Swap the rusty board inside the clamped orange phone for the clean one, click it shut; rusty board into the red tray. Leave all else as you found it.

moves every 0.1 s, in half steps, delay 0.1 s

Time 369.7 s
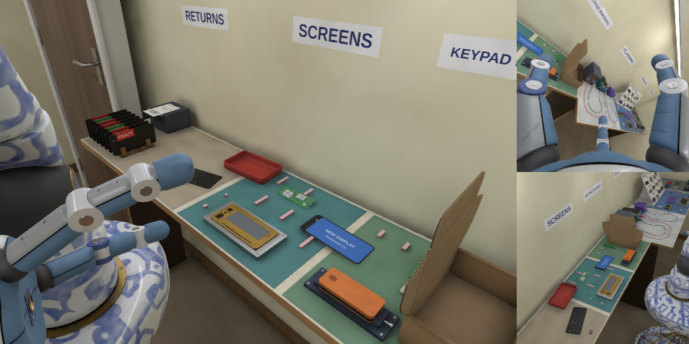C530 R485543297589507546545463419142t500418647i571541647m429541647e434476318

hold
B501500504
B503501513
B505503525
B508504537
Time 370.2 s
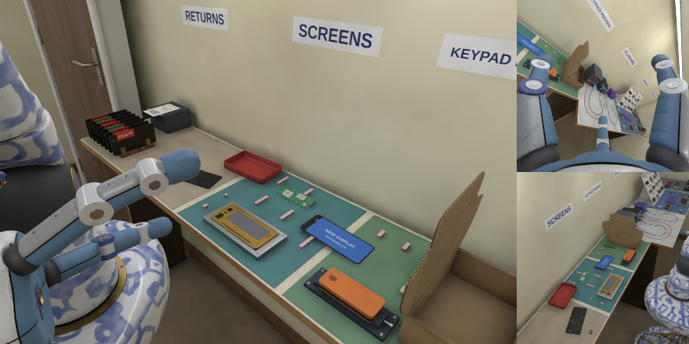C530 R486543300587507548547463420142t500418647i571541647m429541647e434476319

B511505548
B512506558
B514506565
B515507570
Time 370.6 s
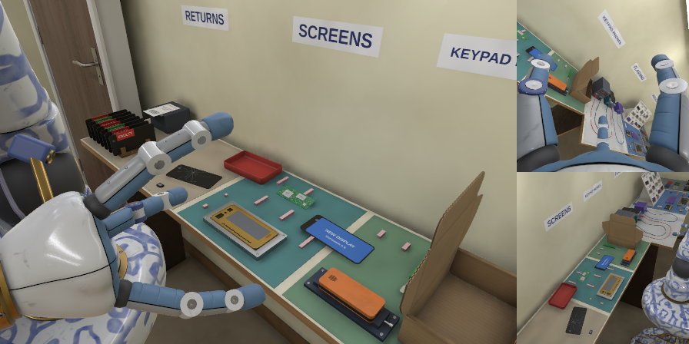C530 R489543316579507561559463428142t500418647i571541647m429541647e435476326

B516508574
B515508574
B515507573
B515507568
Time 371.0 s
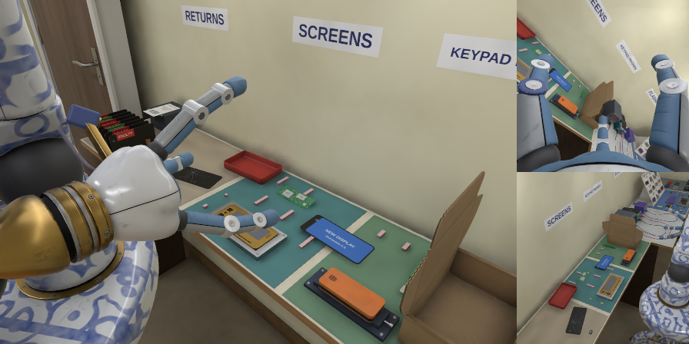C530 R490543339563507578574463443142t500418647i571541647m429541647e435476337

B514507563
B512506555
B509504547
B507503535
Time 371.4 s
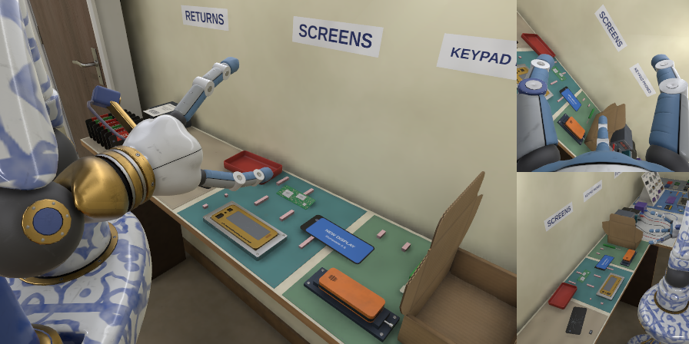C530 R487543358547507588583463458142t500418647i571541647m429541647e433476346

B505502523
B503501510
hold
hold
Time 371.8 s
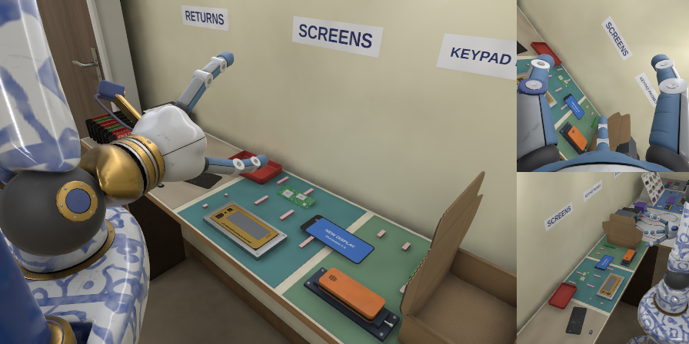C530 R485543364542507590585463463142t500418647i571541647m429541647e432476349

hold
hold
R517508501497500500500t500504500i496498500m504498500
R535516500494502500500t500510500i492495500m508495500
R557526500482502498500t500512500i490494500m510494500
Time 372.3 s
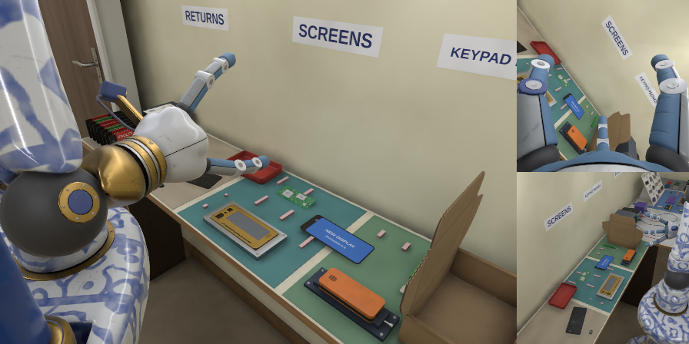C530 R487544363542508590585463463142t500419647i570540647m430540647e433476349

R569532502468504497500t500510500i491495500m509495500
R571532500455506498500t500507500i491495500m509495500
R566530501445506499500t500505500i491495500m509495500
R559528503442504499500t500505500i491495500m509495500
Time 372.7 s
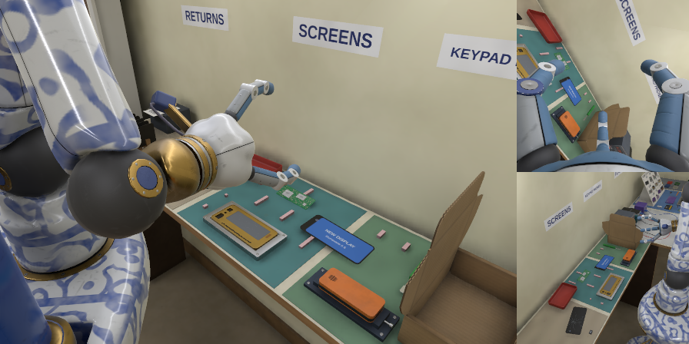C530 R501551363544527586584454471117t500433647i557533647m443533647e436476351

R554526502441504500500t500506500i491495500m509495500
R551526502441502500500t500507500i491495500m509495500
R549526504439498502500t500508500i490494500m510494500
R549530504440496503500t500508500i496498500m504498500
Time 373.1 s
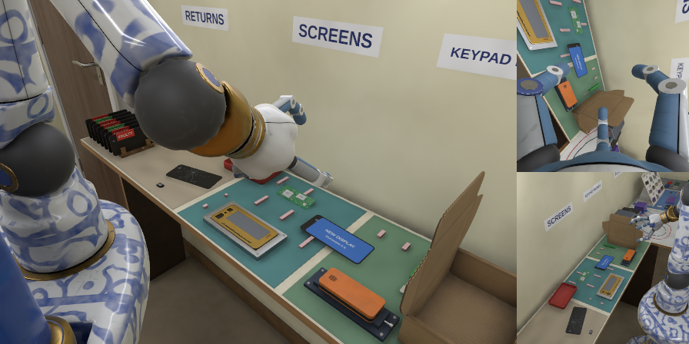C530 R513559363545560566583445493095t500441647i546527647m454527647e429475356

R552534504442492505500t500508500i496498500m504498500
R559544503442486505500t500508500
R565556503445480505500t500501500i493496499m507496499
R564564504450476513500t500516497i476486493m524486493
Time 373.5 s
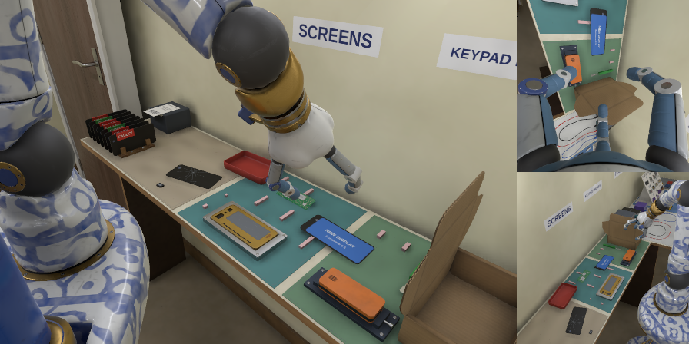C530 R523566363540582541584449519080t500450647i541524647m459524647e433475359

R561570504452472519500t500502500i498499500m502499500e601534518
R558580504456470526500t500501500i507504501m493504501
R554590502463472531500t500495501
R545600502473474530500
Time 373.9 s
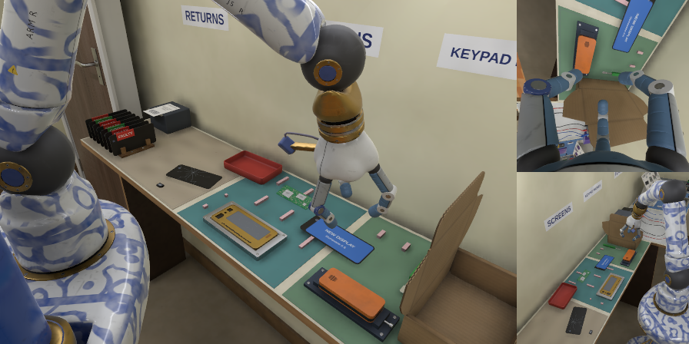C530 R538583363521597512581476554063t500457647i533519646m467519646e455483364

R534604499483478526500
R520594498494486517500
R507576499498492507500
R501552499499496501500
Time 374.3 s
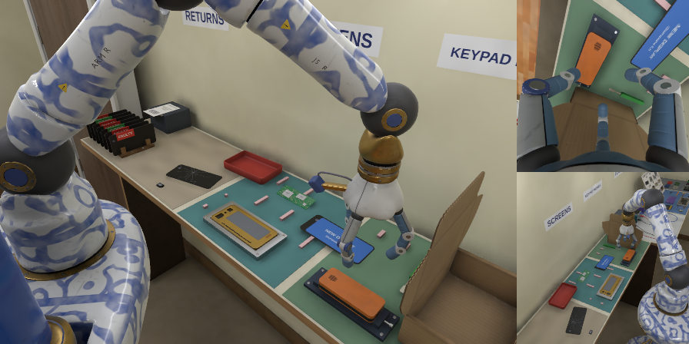C530 R545605363501600501573499568073t500455647i538522646m462522646e477499369

R500532500
R499516501
R500504500500500500500
hold
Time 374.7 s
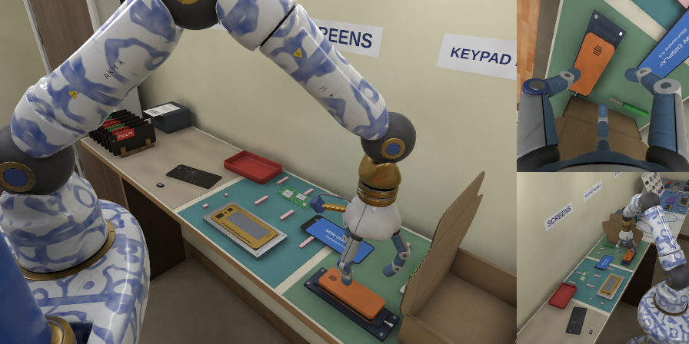C530 R545613363500600500572500570073t500455647i538522646m461522646e481503369

hold
hold
R492502491
R485508481500498500500
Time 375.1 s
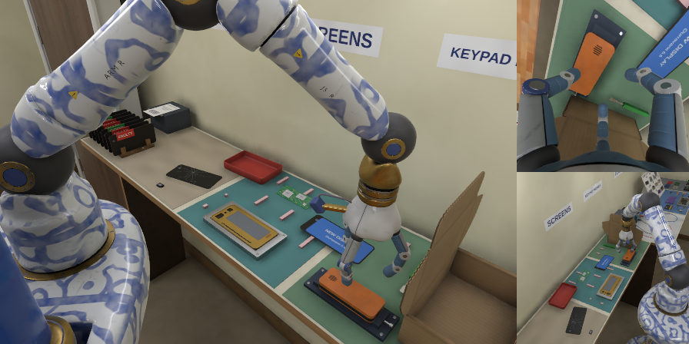C530 R545614363500600500572500570073t500455647i538522646m461522646e481503369

R488518481500496500500
R492528488
R495534494
R497536497
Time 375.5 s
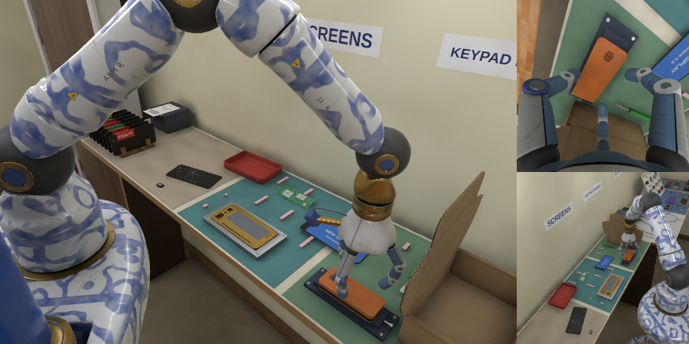C530 R543618359500600500571500571073t500455647i538522646m461522646e481504367

R500530500
R500524500
R500518500
R500512500
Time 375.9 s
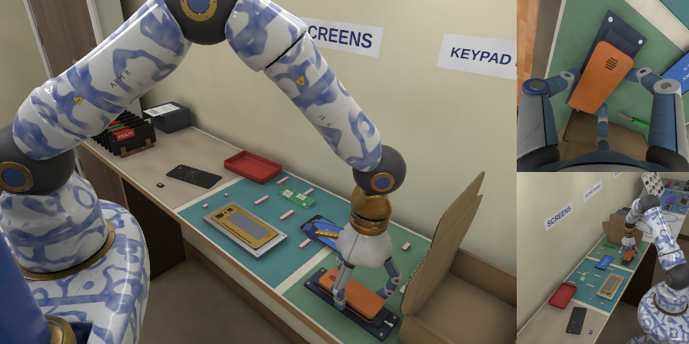C530 R543625359500600500571500571073t500455647i538522646m461522646e484507367

R500506500
hold
hold
Rt500506500i495497500m505497500
Rt500512500i491494500m509494500
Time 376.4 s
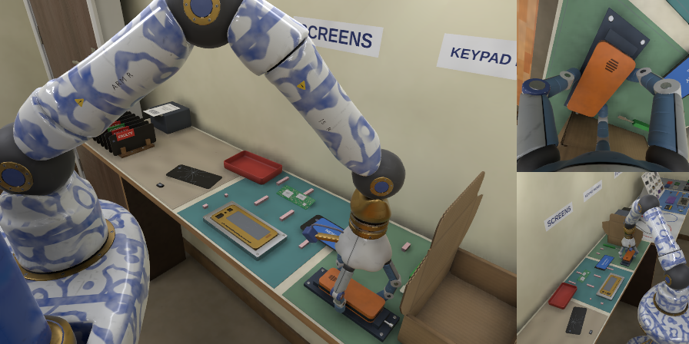C530 R543626359500600500571500571073t500455647i538522646m462522646e485508367

Rt500509500i490494500m510494500
R500500500t500504499i497498500m503498500
Rt500511497i490493497m510493497
Rt500519494i483488493m518488493
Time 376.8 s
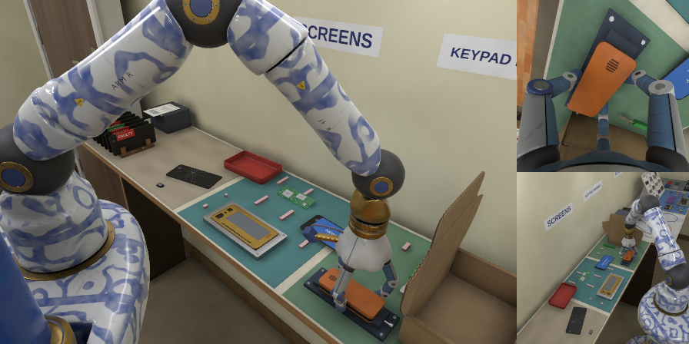C530 R543626359500600500571500571062t500458647i532520647m468520647e485508367

Rt500521493i481486491m520486491
Rt500525492i483485492m517485492
Rt500524493i489484495m510484495
Ri486486494m513487494
hold
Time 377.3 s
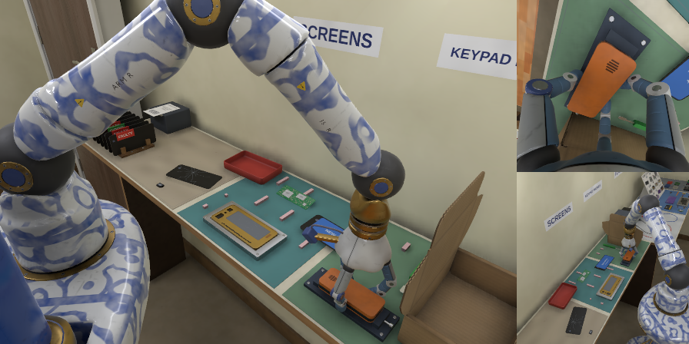C530 R543626359500600500571500571049t500460647i522518644m478518644e485508367

hold
hold
Ri490486494m510486494
R501496501
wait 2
R500494500i491485494m508485494
R500490500
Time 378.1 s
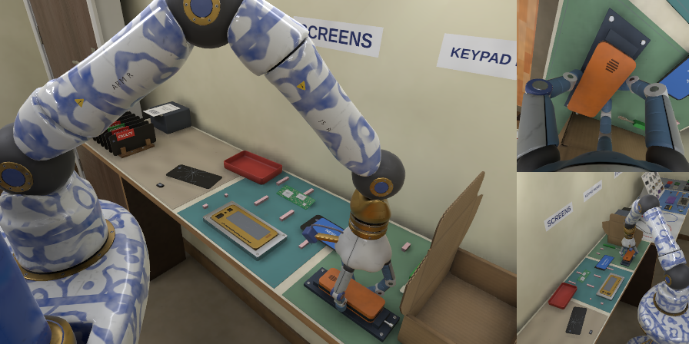C530 R543626359500600500571500571046t500459647i519518644m481518644e485508367

R501486501
R500484500i489487494m510487494
R499484501
R499492501
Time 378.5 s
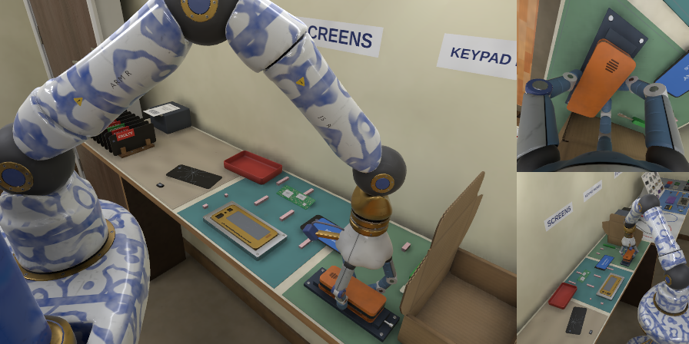C530 R543624359500600500571500571045t500459647i519518644m481518643e484507367

R500494500
hold
hold
Rt500523493i491486494
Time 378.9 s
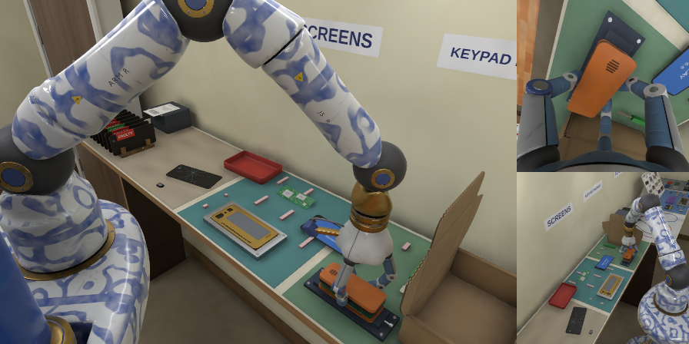C530 R543623359500600500571500571045t500460647i518518644m481518643e484507367

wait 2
R500486500t500520495i495488497m505489497
R497470503500498500500t500517496i498490498m502491498
R481464512500486500500t500515497i501491499m500492499
R465466524500472500500t500514497i501492499m499492499
